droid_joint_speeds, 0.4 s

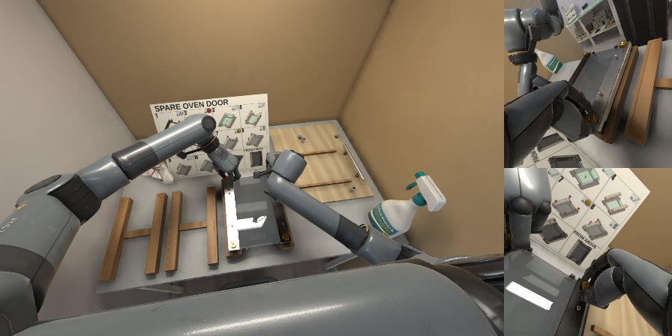R joints 5 31 -40 114 -2 -73 53, 507 -141 50, 0 1 -100, 100 -6 0, 13, tips 16 32 124, 25 63 125, 6 61 124, -13 42 57. L joints 53 33 -61 80 99 -77 -82, 510 27 50, 0 -1 -100, 62 79 -1, 13, tips 16 -32 123, 25 -62 125, 6 -60 124, -13 -42 57. Torso joints 744. Base. Camera 121 -10 658, 57 -8 -82, -14 -99 0

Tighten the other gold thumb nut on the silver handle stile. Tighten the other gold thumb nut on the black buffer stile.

[0.01, -0.26, 0.00, -0.13, -0.32, -0.34, 0.43, 1.00, 0.000, 0.000, 0.000, 0.000, 0.000, 0.000, 0.000, 0.000, 0.000, 0.000, 0.000, 0.000, 0.14, -0.21, -0.05, -0.30, 0.03, -0.35, -0.53, 1.00, 0.000, 0.000, 0.000, 0.000, 0.000, 0.000, 0.000, 0.000, 0.000, 0.000, -0.004, -0.004, 0.000, 0.000, 0.000, 0.000]
